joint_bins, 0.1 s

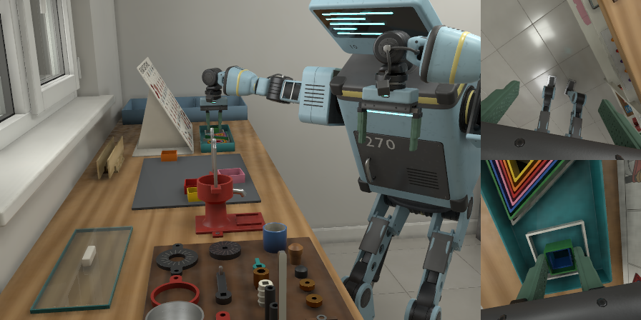R joints -49 56 98 49 76 -98 -121, -37 -849 887, 1 -1 -100, 71 -71 1, 36. L joints 145 30 -85 109 115 -98 82, 421 99 1051, 0 0 -100, 0 -100 0, 110. Torso joints 347. Base. Camera 1476 542 1328, -74 -61 -28, -63 77 -2

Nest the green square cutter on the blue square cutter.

129 128 127 128 128 129 128 72 128 128 128 128 128 128 128 255 128 128 128 128
